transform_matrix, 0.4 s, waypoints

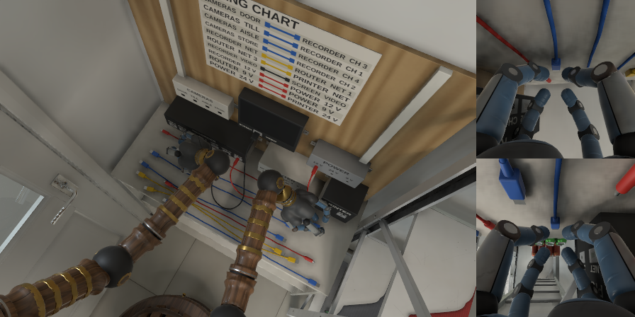R 757 -295 47, 5 -69 -72, 74 -46 49, 34, tips 0 -27 178, 27 0 179, 0 27 179, -27 0 179. L 767 267 47, 15 68 -72, -80 -34 -49, 34, tips 0 27 179, 27 0 179, 0 -26 179, -27 0 179. Base. Camera 409 -166 1264, 33 17 -93, 48 -88 0
right matrix: 0.667 0.744 0.047 0.757 0.559 -0.458 -0.691 -0.295 -0.493 0.487 -0.721 0.047; gripper: 0.034; thumb: 0.000 -0.027 0.178; index: 0.027 0.000 0.179; middle: 0.000 0.027 0.179; ring: -0.027 0.000 0.179
left matrix: 0.574 -0.805 0.153 0.767 -0.652 -0.336 0.680 0.267 -0.496 -0.490 -0.717 0.047; gripper: 0.034; thumb: 0.000 0.027 0.179; index: 0.027 0.000 0.179; middle: 0.000 -0.026 0.179; ring: -0.027 0.000 0.179
base: 0.000 0.000 0.000

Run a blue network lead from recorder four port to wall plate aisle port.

right matrix: 0.672 0.739 0.048 0.756 0.558 -0.462 -0.689 -0.298 -0.488 0.490 -0.723 0.029; index: 0.028 0.000 0.179
left matrix: 0.580 -0.800 0.153 0.767 -0.653 -0.344 0.675 0.270 -0.488 -0.491 -0.722 0.029; middle: 0.000 -0.027 0.179; ring: -0.027 -0.001 0.179
